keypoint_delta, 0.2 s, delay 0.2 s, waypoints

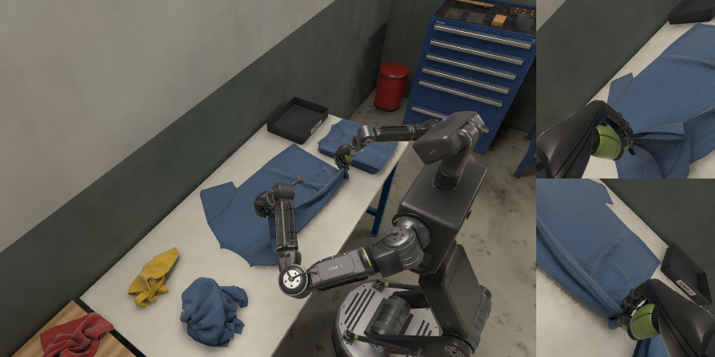R 284 1213 1196, 15 98 -9, -84 18 51, 2, tips 15 41 122, 21 58 124, 4 60 125, -12 56 122, -28 58 109. L -56 1129 885, 4 100 -4, 69 -6 -72, 0, tips 15 -42 123, 21 -55 125, 4 -54 125, -12 -51 122, -28 -53 110. Base. Camera 1294, -4 73 69, 100 6 0

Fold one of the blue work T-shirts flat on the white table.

R493505506501498497509498493t501503499i500498500m500500500r500500500l500500500 L490513509498501502497500501t501494498i500505498m500501499r500499500l500499500 B501500500
